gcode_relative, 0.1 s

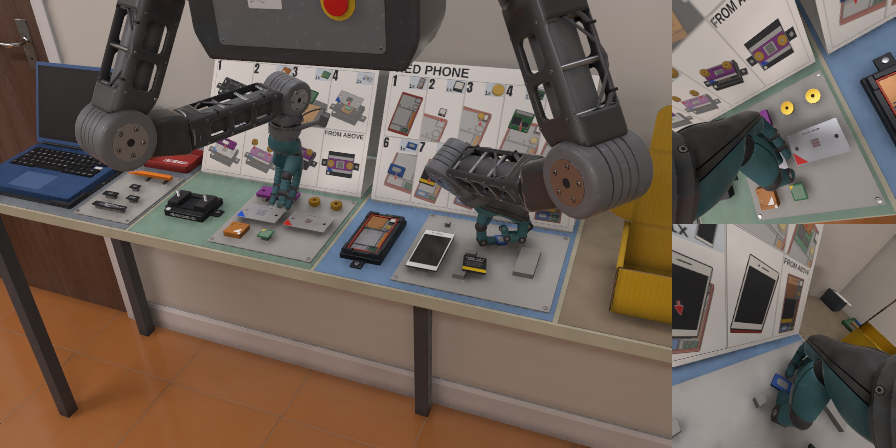R 205 -242 -5, 0 0 -100, 48 -88 0, 12, tips 17 28 106, 18 66 107, 6 43 74, -10 40 66. L 153 192 54, -64 0 -77, -75 -24 62, 15, tips 15 -32 124, 21 -62 126, 4 -62 125, -12 -63 122. Camera -881 -403 743, 77 36 -54, 38 -92 -7

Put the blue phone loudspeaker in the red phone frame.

T1 G91 G1 X0.0 Y-0.1 Z1.1 A0.0 B0.0 C0.0 S5.9
